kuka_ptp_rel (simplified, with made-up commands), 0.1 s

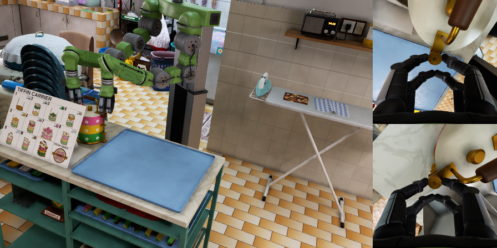R joints -21 61 -5 52 127 139 58, 651 21 1007, 0 0 -100, -1 100 0, 22, tips 19 -18 146, 18 20 146, -18 5 143, -18 -7 143. L joints -2 -5 77 44 112 157 164, 530 179 1007, 0 0 -100, -64 -77 1, 22, tips 19 19 146, 18 -19 146, -18 -6 142, -18 5 143. Torso joints 757. Base. Camera 1157 1605 1761, -56 -69 -46, -81 58 11

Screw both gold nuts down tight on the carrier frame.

R: PTP_REL {A1 0.25, A2 -0.52, A3 0.06, A4 0.85, A5 -0.72, A6 0.96, A7 9.13}
R: GRIP(6.7)
R: SET_thumb({thumb_x 0.1, thumb_y -0.6, thumb_z 0.9})
L: PTP_REL {A1 0.15, A2 0.60, A3 0.72, A4 -2.09, A5 1.58, A6 -1.88, A7 -8.27}
L: GRIP(6.9)
